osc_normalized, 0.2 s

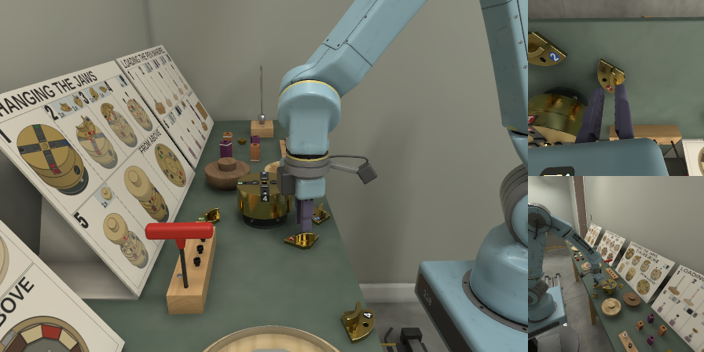R 417 -37 45, 0 0 -100, -20 98 0, 16. Camera 493 474 350, -2 -92 -40, -100 3 -1

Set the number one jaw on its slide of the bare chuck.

[0.000, 0.000, -0.013, 0.000, 0.000, 0.000, 0.55]
